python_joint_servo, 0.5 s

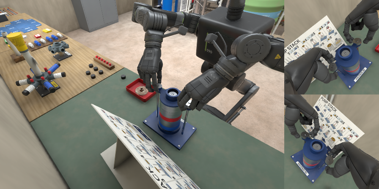R joints 117 19 -88 88 -90 64 -137, 543 61 202, -9 15 -98, 84 55 0, 36, tips 15 22 124, 24 72 126, 6 72 125, -10 40 66, -22 39 59. L joints 125 59 -93 113 86 -71 55, 510 199 202, -2 -17 -99, -99 11 0, 36, tips 15 -21 124, 24 -72 125, 6 -72 125, -10 -40 66, -21 -39 59. Torso joints 177. Camera 818 417 583, -36 -63 -69, -84 54 -5
right.servo_j([2.044, 0.336, -1.529, 1.538, -1.577, 1.109, -2.386])
right.gripper.move(0.036)
right.move_thumb(0.015, 0.022, 0.124)
right.move_index(0.024, 0.072, 0.126)
right.move_middle(0.006, 0.072, 0.125)
right.move_ring(-0.010, 0.040, 0.066)
right.move_little(-0.022, 0.039, 0.059)
left.servo_j([2.179, 1.026, -1.624, 1.980, 1.502, -1.237, 0.954])
left.gripper.move(0.036)
left.move_thumb(0.015, -0.021, 0.124)
left.move_index(0.024, -0.072, 0.125)
left.move_middle(0.006, -0.072, 0.125)
left.move_ring(-0.010, -0.040, 0.066)
left.move_little(-0.021, -0.039, 0.059)
torso.move(0.177)

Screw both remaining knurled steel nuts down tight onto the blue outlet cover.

right.servo_j([2.042, 0.326, -1.530, 1.523, -1.577, 1.108, -2.391])
right.move_thumb(0.015, 0.021, 0.124)
right.move_little(-0.021, 0.039, 0.058)
left.servo_j([2.174, 1.023, -1.623, 1.969, 1.502, -1.233, 0.946])
left.move_thumb(0.014, -0.022, 0.124)
left.move_index(0.024, -0.072, 0.126)
left.move_ring(-0.010, -0.040, 0.065)
left.move_little(-0.022, -0.039, 0.059)
